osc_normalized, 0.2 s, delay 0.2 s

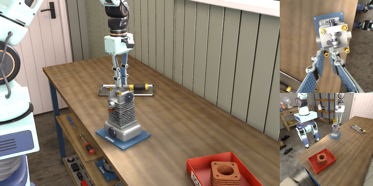R 445 260 225, 0 0 -100, -90 -44 0, 17. Base. Camera 97 -823 680, 33 85 -41, 93 -38 -3

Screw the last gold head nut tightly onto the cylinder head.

[0.000, 0.000, 0.000, -0.004, -0.004, 0.669, 0.75, 0.000, 0.000, 0.000]
